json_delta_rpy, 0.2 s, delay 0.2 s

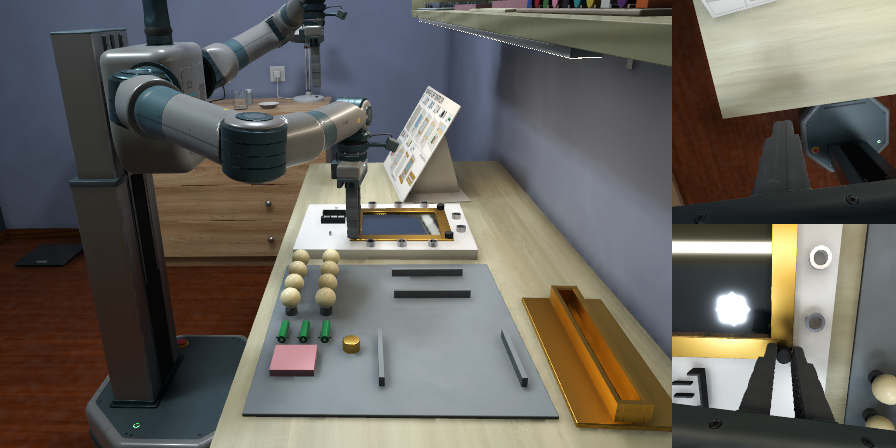R 523 -236 46, 0 0 -100, -14 -99 0, 18. L 402 339 301, 0 0 -100, 0 -100 0, 0. Base. Camera 557 -1406 512, -6 93 -36, 100 5 -3

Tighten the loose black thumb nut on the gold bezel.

{"right": {"position": {"x": 0.2, "y": 0.3, "z": -0.1}, "rotation": {"roll": 0.0, "pitch": 0.0, "yaw": -24.2}, "grip": 0.09}}
